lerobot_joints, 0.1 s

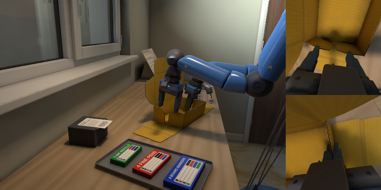R joints -30 15 83 -9 -85 37, 527 -2 37, 26 -3 -96, -13 -99 0, 6. L joints 5 13 97 6 -102 -101, 535 236 96, 14 -9 -99, -98 12 -15, 71. Torso joints 663. Base. Camera 139 1096 414, 51 -82 -27, -85 -53 1
{"right_j1.pos": -29.6, "right_j2.pos": 14.9, "right_j3.pos": 82.8, "right_j4.pos": -9.2, "right_j5.pos": -85.3, "right_j6.pos": 36.6, "right_grip.pos": 7, "left_j1.pos": 5.3, "left_j2.pos": 12.6, "left_j3.pos": 97.4, "left_j4.pos": 5.8, "left_j5.pos": -102.2, "left_j6.pos": -101.0, "left_grip.pos": 76, "t1.pos": 663.0, "forward.pos": 0.0, "left.pos": 0.0, "turn_left.pos": 0.0}

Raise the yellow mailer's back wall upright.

{"right_j1.pos": -29.4, "right_j2.pos": 15.4, "right_j3.pos": 81.3, "right_j4.pos": -8.7, "right_j5.pos": -85.1, "right_j6.pos": 36.4, "right_grip.pos": 5, "left_j1.pos": 4.3, "left_j2.pos": 18.3, "left_j3.pos": 87.5, "left_j4.pos": 4.0, "left_j5.pos": -106.0, "left_j6.pos": -100.2, "left_grip.pos": 75, "t1.pos": 662.2, "forward.pos": -0.1, "left.pos": 0.0, "turn_left.pos": 0.0}
